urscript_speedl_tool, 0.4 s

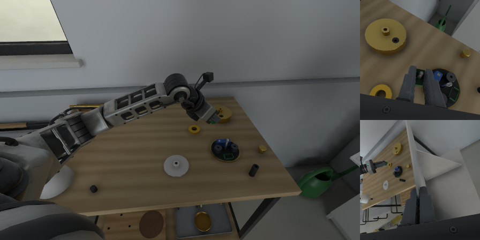R 616 90 58, -41 65 64, 87 49 5, 3. L 124 333 427, 63 71 32, 45 1 -89, 15. Base. Head 31 39. Camera 1242, 0 63 78, 100 0 0

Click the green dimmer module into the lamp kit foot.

speedl(in_tool([0.000, 0.000, 0.000, 0.00, 0.00, 0.00]), a=5) # right
rq_move(255) # right
speedl(in_tool([0.001, 0.044, -0.003, -0.10, 0.00, 0.10]), a=5) # left
rq_move(238) # left
set_base([0.000, 0.000, 0.000])
set_head([0.00, 0.00])
